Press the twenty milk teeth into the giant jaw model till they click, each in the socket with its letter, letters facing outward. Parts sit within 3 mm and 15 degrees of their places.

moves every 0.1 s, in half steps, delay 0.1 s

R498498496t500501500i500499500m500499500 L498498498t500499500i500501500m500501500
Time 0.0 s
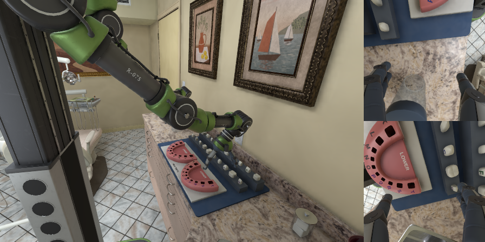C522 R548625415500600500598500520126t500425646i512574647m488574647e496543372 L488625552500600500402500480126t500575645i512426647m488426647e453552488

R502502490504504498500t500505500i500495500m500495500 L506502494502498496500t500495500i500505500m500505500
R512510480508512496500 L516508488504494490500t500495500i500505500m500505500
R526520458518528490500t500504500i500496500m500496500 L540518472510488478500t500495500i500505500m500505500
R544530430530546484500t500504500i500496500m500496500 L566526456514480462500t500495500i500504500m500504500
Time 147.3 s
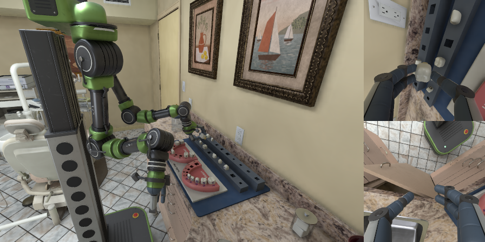C522 R481626357500600500511500599041t500471646i512528646m488528647e411599413 L532625491566565539450576458024t500519644i512478646m488478646e421593498

L484496418450422500500
L482498420448422506500
L484498420448422510500
L484498422448424514500
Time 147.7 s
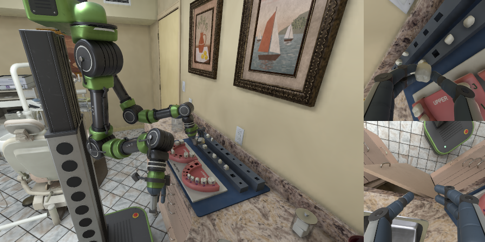C522 R481626357500600500511500599041t500471646i512528646m488528647e411599413 L529625478546577544479558421024t500519644i512478646m488478646e426590493

L484498422448426520500
L484498424448426524500
L486500424448428530500
L486502426448430534500
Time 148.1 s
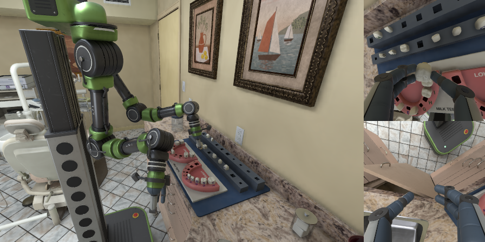C522 R481626357500600500511500599041t500471646i512528646m488528647e411599413 L527626464519593533513531406024t500519644i512478646m488478646e433586490

L486502430450434538500
L486502436454440538500
L488504448462452532500
L490504464472466524500
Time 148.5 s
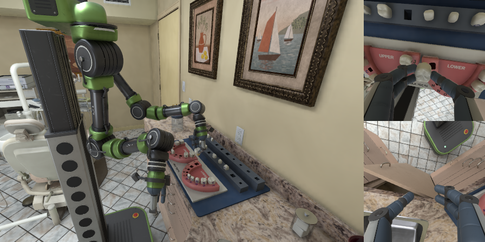C522 R481626357500600500511500599041t500471646i512528646m488528647e411599413 L524627451490599507544511411024t500519644i512478646m488478646e440581489

L494502480
L496500492494492506500
L496500498
hold
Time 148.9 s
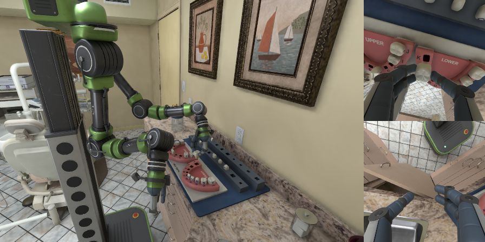C522 R481626357500600500511500599041t500471646i512528646m488528647e411599413 L523627448481598496553507415024t500519644i512478646m488478646e442580489

Lt500478491i500522492
hold
L498504502
L498516500502502502500
L500532500504504504500
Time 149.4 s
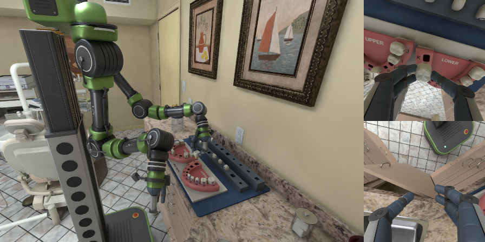C522 R481626357500600500511500599041t500471646i512528646m488528647e411599413 L523628447481598496553507416024t500519644i512478646m488478646e442580489

L500544498506506506500
L500546498506504506500
L498544498
L498538500
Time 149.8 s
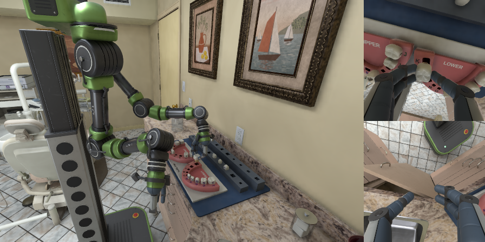C522 R481626357500600500511500599041t500471646i512528646m488528647e411599413 L524634447478598500551511414024t500519644i512478646m488478646e444578488

L498534502
L498530502
L498528502
L498526502
